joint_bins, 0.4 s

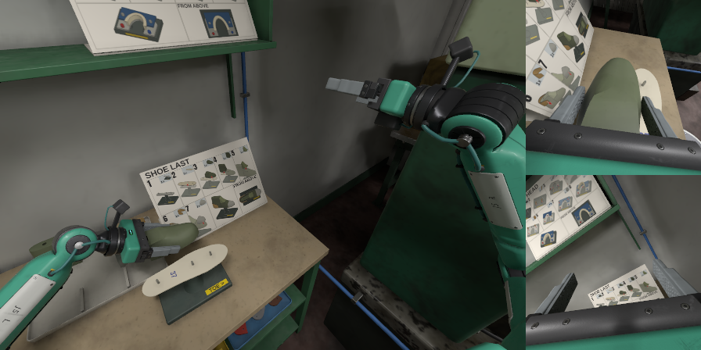R joints 36 56 4 136 -121 63 49, 538 -303 566, 91 40 -7, 34 -86 -39, 110. L joints 30 43 -35 108 -97 57 -35, 585 136 180, 29 -78 -56, -94 -35 1, 80. Torso joints 722. Base. Head -14 37. Camera 139 -22 707, 77 -20 -61, -25 -97 0

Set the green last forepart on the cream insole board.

128 128 128 128 128 128 128 255 124 121 119 142 105 122 147 163 128 128 128 128 128 128
